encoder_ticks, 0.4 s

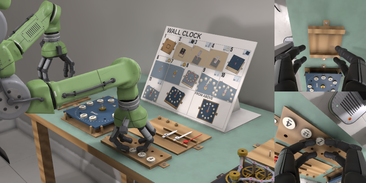R joints 12 -28 25 98 154 107 6, 369 -223 9, 15 12 -98, -62 79 0, 19, tips 18 -17 131, 18 18 131, -18 17 130, -18 -16 131. L joints 17 4 2 108 116 152 -81, 426 305 94, 0 0 -100, 100 0 0, 80, tips 18 48 147, 18 -48 147, -18 -48 146, -18 48 146. Torso joints 823. Base. Camera -297 -1075 588, 59 73 -35, 76 -64 -6
2189,1729,2336,3160,3805,3262,2115,19,18,-17,131,18,18,131,-18,17,130,-18,-16,131,2244,2097,2075,3273,3370,3779,1130,80,18,48,147,18,-48,147,-18,-48,146,-18,48,146,823,0,0,2048

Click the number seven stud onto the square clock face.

2188,1724,2348,3170,3794,3285,2108,3,18,-14,128,18,11,128,-18,11,128,-18,-10,128,2244,2097,2075,3273,3370,3779,1130,80,18,48,147,18,-48,147,-18,-48,146,-18,48,146,823,0,0,2048
